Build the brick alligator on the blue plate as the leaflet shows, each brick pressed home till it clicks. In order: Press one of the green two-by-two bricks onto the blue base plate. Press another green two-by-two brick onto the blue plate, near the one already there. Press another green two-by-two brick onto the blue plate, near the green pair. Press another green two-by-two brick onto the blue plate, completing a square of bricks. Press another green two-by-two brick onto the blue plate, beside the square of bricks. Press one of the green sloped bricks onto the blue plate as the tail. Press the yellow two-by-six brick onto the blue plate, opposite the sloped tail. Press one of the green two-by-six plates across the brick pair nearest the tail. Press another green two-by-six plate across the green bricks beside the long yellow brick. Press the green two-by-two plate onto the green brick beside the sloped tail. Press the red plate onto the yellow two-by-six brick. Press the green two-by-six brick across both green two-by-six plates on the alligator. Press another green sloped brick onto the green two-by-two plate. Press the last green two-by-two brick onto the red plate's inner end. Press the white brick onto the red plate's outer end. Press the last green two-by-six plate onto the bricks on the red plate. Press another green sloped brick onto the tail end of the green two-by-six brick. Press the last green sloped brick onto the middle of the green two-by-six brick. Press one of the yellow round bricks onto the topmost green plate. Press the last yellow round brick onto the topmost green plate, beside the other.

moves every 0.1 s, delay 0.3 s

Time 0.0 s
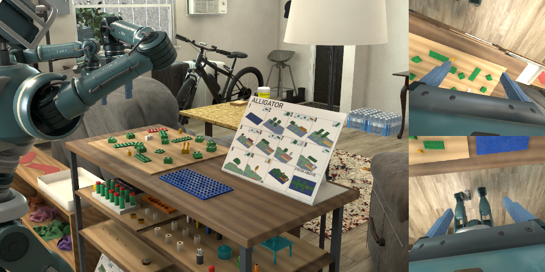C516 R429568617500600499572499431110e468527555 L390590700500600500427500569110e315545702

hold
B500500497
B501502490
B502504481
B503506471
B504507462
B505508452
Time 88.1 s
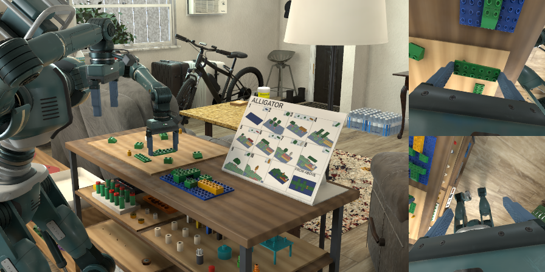C516 R431568560500600499482499402110e400526494 L460632660500600501417500444095e420557724

L533499454500498500500
L533499455500498500500
L532500456499498499500
L530503458499498499500
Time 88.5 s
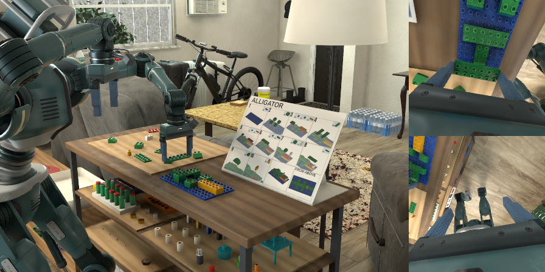C516 R431568560500600499482499402110e400527494 L475631640500600500419500441095e438554706

L527507462500498499500
L519511474
L511512488
L504508497
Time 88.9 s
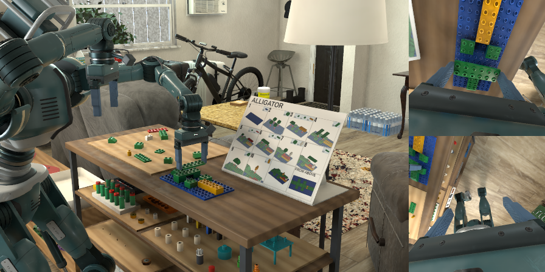C516 R431568560500600499482499402110e400527494 L488632621500600500421500438095e450556686

L501502500500500500500
hold
hold
L500503501
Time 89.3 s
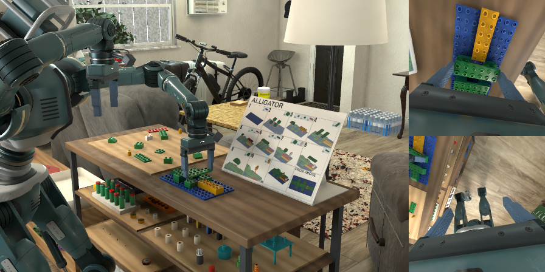C516 R431568560500600499482499402110e400527494 L492635616500600500422500438095e453559677

L501505500
L501506500
L500505500
L500505500e500499499
L500504500
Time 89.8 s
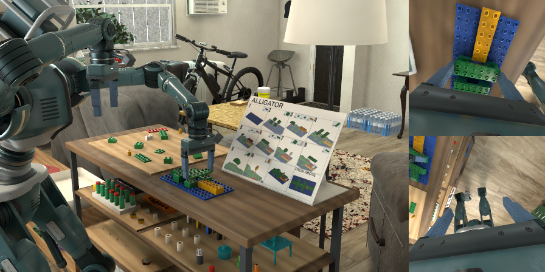C516 R431568560500600499482499402110e400527494 L492637616500600500422500438095e453560677

L500504500
L500504500
L500502500
hold
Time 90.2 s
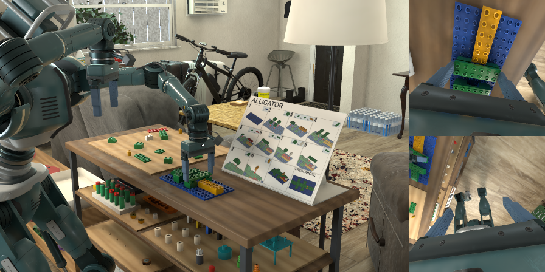C516 R431568560499600499482499402110e400526494 L492639616500600500422500438095e453560676

hold
L500505500
L500508500
L500511500
L500514500
L500516500
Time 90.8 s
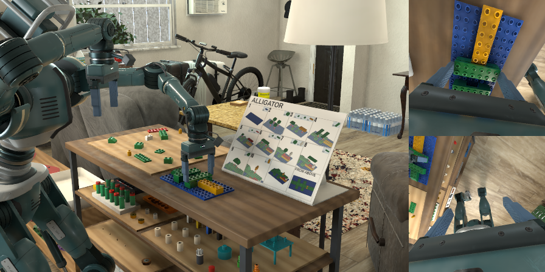C516 R430568560500600499482499402110e400526494 L492639616500600500422500438095e453561676

L500516500
hold
hold
L500511500
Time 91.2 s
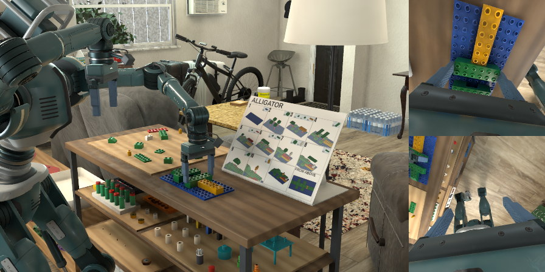C516 R430568560500600499482499402110e400526494 L492640616500600500422500438095e453561676

L500506500
L500505500
hold
hold
hold
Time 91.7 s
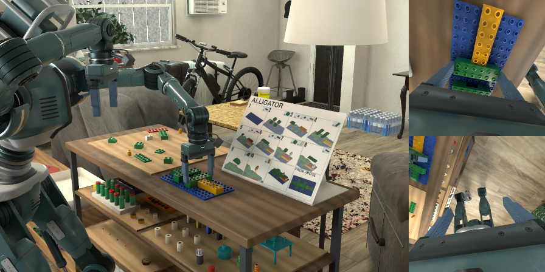C516 R430568560500600499482499402110e400526494 L492640616500600500422500438095e453561676

L500503500500500500505
L500501500500500500510
L500501500500500500509
L500498500
L500493500
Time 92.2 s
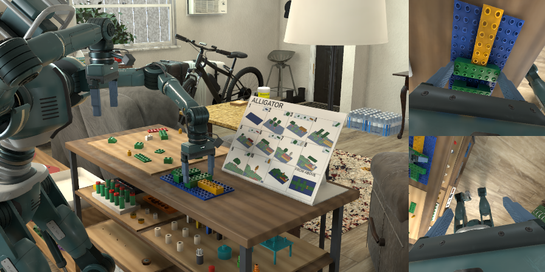C516 R431568560500600499482499402110e400526494 L492640616500600500422500438095e453561676

L499487502
L494482513500498500500
L488481526500497500460
L483487538500496500460
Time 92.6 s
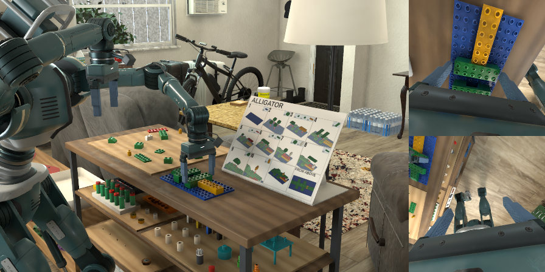C516 R431568560500600499482499402110e400526494 L492639616500600500422500438104e453561676

L480494545500495501460
L479498547500495501460
L478500547500495500500e475495543
L478500547500495500500
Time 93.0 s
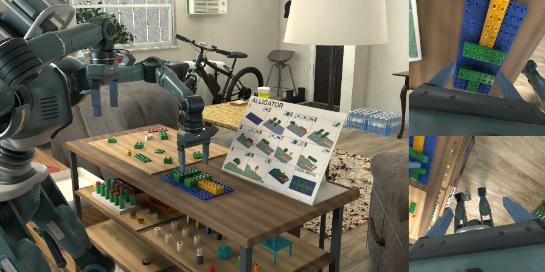C516 R431568560500600499482499402110e400526494 L488632626501600500424501435086e449556688

L478500547500495501500
L478500549501495501500
L478500548501495501500
L479500548500495500500
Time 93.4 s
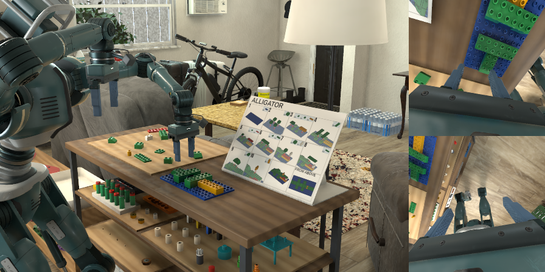C516 R431568560499600499482499402110e400526494 L478632646501600499430500429050e438554707

L479500548500495500500
L478500548500496501500
L477500548501495501500
L478500547501495500500
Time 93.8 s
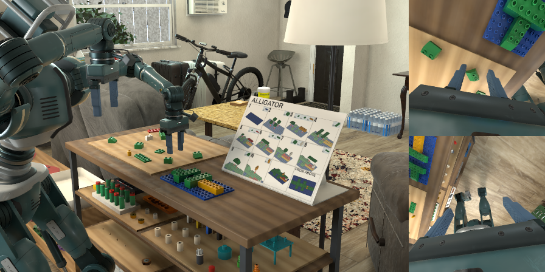C516 R431568560499600499482499402110e400526494 L469631667501600500435500424046e421557723

L479501547500495500500
L481504544500496500500
L482508538501496501500e463512506
L488511525501497501500
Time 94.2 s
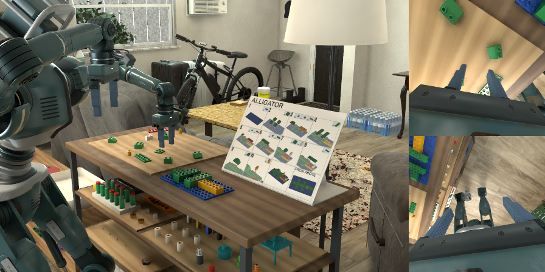C516 R431568560499600499482499402110e400526494 L459631688500600500441500419046e401562734

L494511513
L498507505
hold
L500500500
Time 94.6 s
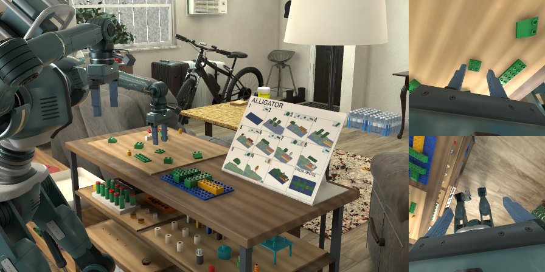C516 R431568560500600499482499402110e400526494 L452634704500600500446500416046e385566737

hold
L500502500
L500508500
L499515500
L499517500
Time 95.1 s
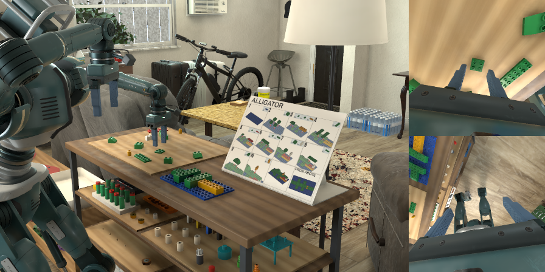C516 R431568560500600499482499402110e400526494 L452636705500600500446500416046e385566737

L500515500500500500491
L501510500
L500505500
L499502500
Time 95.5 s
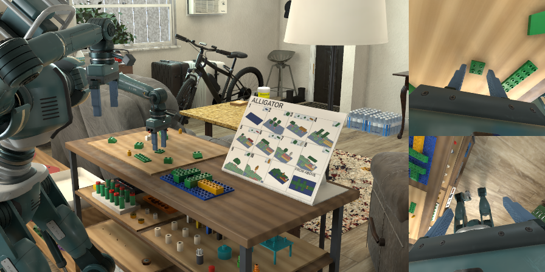C516 R431568560500600499482499402110e400526494 L451642705500600500446500416046e387566737

hold
hold
L500500500500500500463
hold
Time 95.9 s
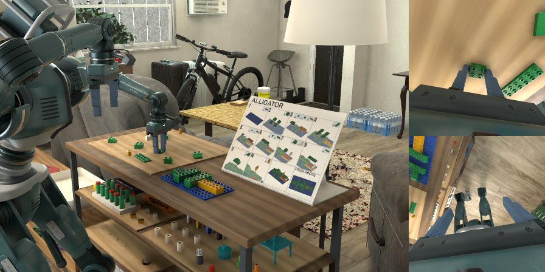C516 R431568560500600499482499402110e400526494 L451644705500600500446500416037e387566737

hold
hold
L500499500
L501494499
L501487497
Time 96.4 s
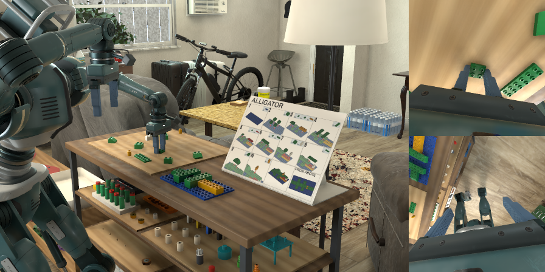C516 R431568560500600499482499402110e400526494 L451644705500600500446500416031e387566737

L504479487500501500500
L509475476500503500500
L514480464500505500500
L517488455500506500500
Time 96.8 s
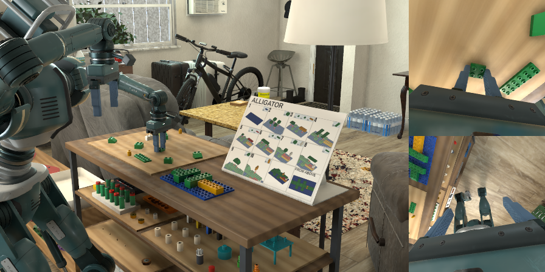C516 R431568560499600499482499402110e400526494 L452642704500600500446500416031e386566737

L518494451500507500500
L518497451499507500500e547485481
L518498451499507500500
L519497451500507500500
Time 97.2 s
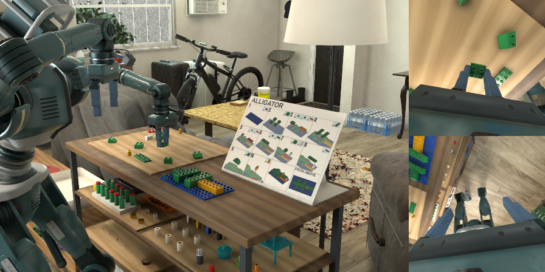C516 R431568560500600499482499402110e400526494 L457633690500600501440500420031e398563734

L518498450500506500500
L518498451499506499500
L518498451499507499500e538492464
L517499452500507500500e536492461
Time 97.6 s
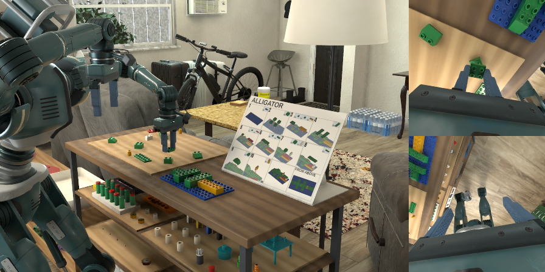C516 R431568560500600499482499402110e400526494 L465632669500600501432500427031e419557725

L517502455500506500500
L514507460499505500500
L510510474499504499500
L505510487
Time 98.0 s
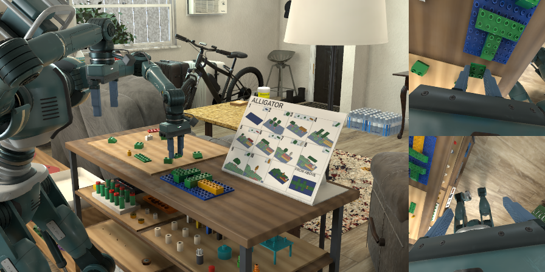C516 R431568560500600499482499402110e400526494 L472631648500600501425500434031e436553709

L502506496
hold
hold
hold
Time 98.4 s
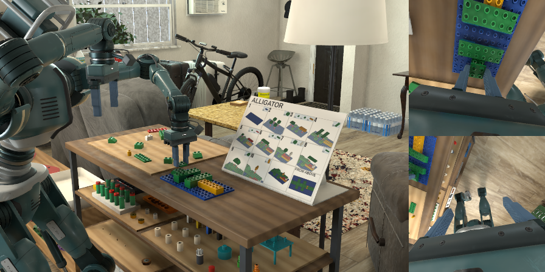C516 R431568560500600499482499402110e400526494 L477635635500600500422500438031e444555699

L500502501
L500504501
L500505501
L500505500
L501505499
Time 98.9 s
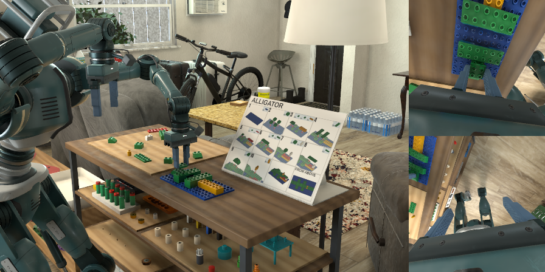C516 R431568560500600499482499402110e400526494 L477636635500600500422500438031e444555699

L501505498
L500504499
L500504500
hold
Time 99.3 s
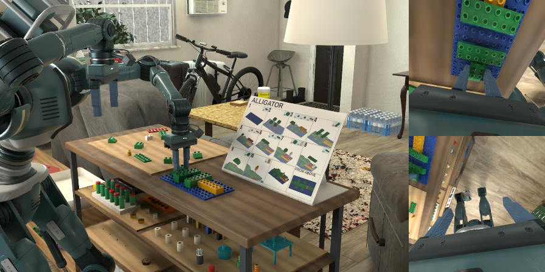C516 R431568560500600499482499402110e400526494 L477638635500600500422500438031e444556698

hold
L500504500
L500507500
L500510500
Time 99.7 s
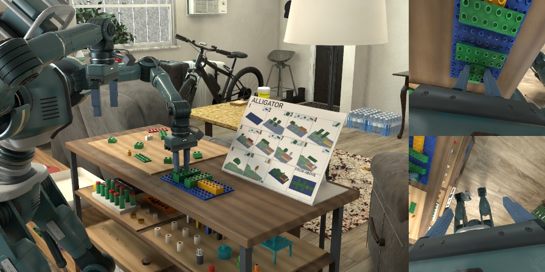C516 R431568560500600499482499402110e400526494 L477639635500600500422500438031e444557698

L500511500
L500511500
hold
L500507500
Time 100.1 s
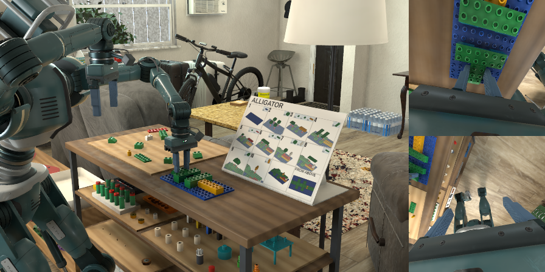C516 R430568560500600499482499402110e400526494 L477640635500600500422500438031e445558697

L500504500
L500503500
hold
hold
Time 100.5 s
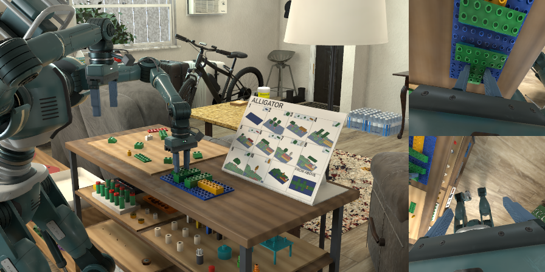C516 R430568560500600499482499402110e400526494 L477640635500600500422500438031e445558697

hold
L500502500500500500505
L500501500500500500510
L500501500500500500509
L500499500
L500493500
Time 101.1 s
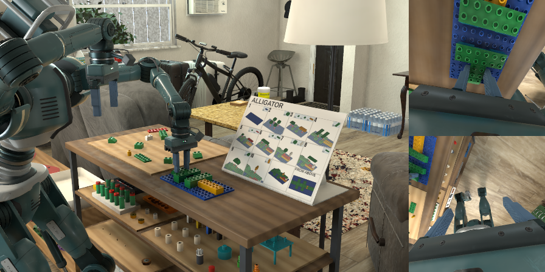C516 R431568560500600499482499402110e400526494 L477640635500600500422500438031e445558698

L500486502
L497482515500497500500
L493481529500493500507e482489526
L490487542500490500500e475493534
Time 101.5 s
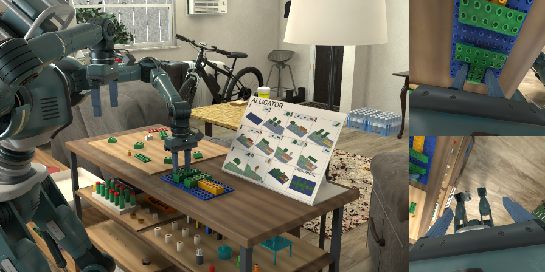C516 R431568560500600499482499402110e400526494 L477639635500600500422500438040e445557698

L489494549500489501500e469498538
L488499552500488501500
L487500552500488500500
L488500551500488500500
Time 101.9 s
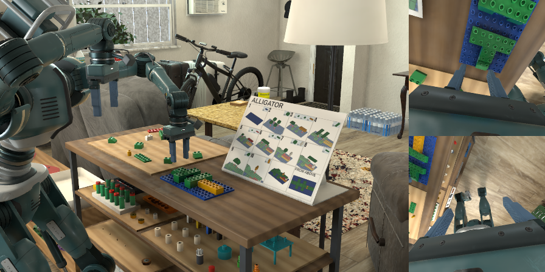C516 R431568560500600499482499402110e400526494 L474632646501600500428501431047e437554708

L488500552500488500500
L488500553501488501500
L487500553501488501500
L488500552500488500500
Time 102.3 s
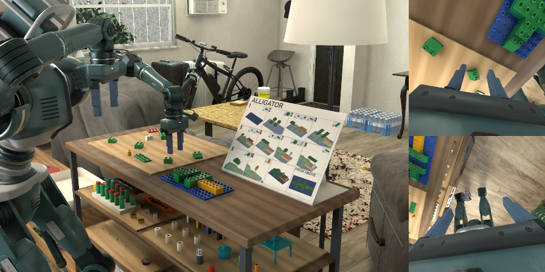C516 R431568560500600499482499402110e400526494 L469632672500600499443500418047e416557727

L488500552500488500500
L488499551501488500500
L487500552501488500500
L488500552500488500500
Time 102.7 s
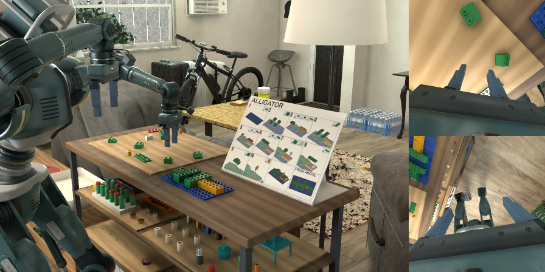C516 R431568560499600499482499402110e400526494 L463632694500600499459499409047e398562734

L488500553500488501500e472510503
L488500551501488500500e477512501
L488500551501488500500
L488500552500488500500
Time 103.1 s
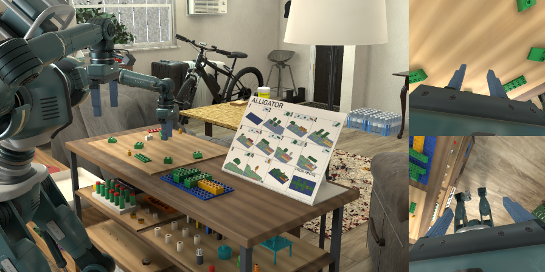C516 R431568560499600499482499402110e400526494 L459631714500600499474500403047e387565737

L487500552500488501500
L488500551501488500500
L489500552501488500500e497502500
L488500552501488500500e501503500
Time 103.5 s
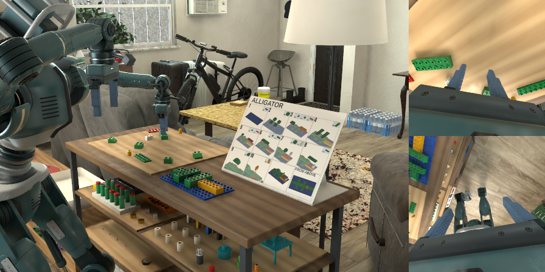C516 R431568560499600499482499402110e400526494 L454631737500600499492499400047e378569737

L488499552501488500500e504500500
L488500552501488500500e509495500
L489501551500488500500e515495499
L491504548500489500500
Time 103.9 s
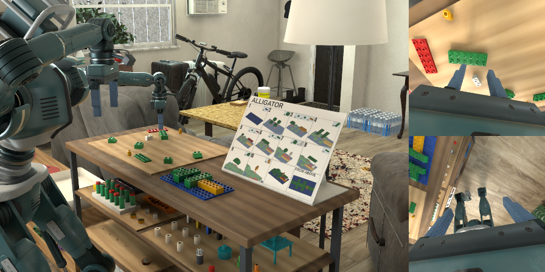C516 R431568560500600499482499402110e400526494 L448631759500600500510500401047e377570737

L492508542501491500500
L495510529501494500500
L498510516501496500500
L500506506
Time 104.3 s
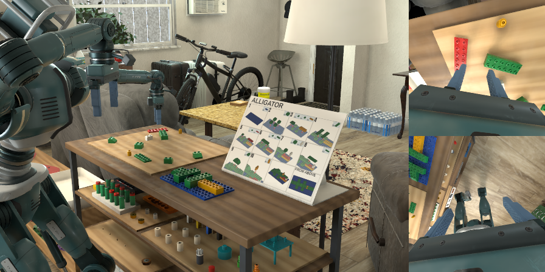C516 R431568560500600499482499402110e400526494 L443632784500600499529499404047e386567737

L500502501
hold
hold
hold
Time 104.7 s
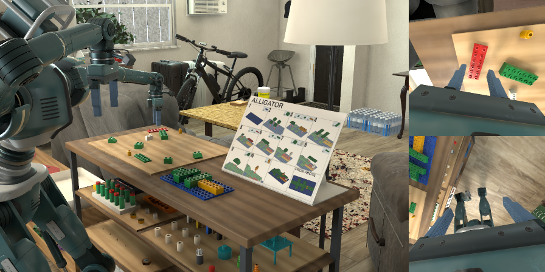C516 R431568560500600499482499402110e400526494 L441636790500600499534499406047e391565736

hold
L501508501
L502516502
L502517502501500500500
L501514502501500500491
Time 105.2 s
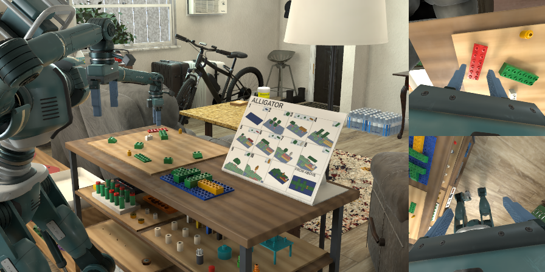C516 R431568560500600499482499402110e400526494 L441636790500600500534500406047e391565736

L500510501
L500506500
hold
hold
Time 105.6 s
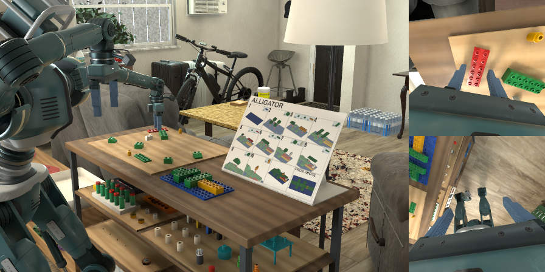C516 R431568560500600499482499402110e400526494 L442642790500600500534500406042e396565735

L501500500500500499462
hold
L500500500500500500500
hold
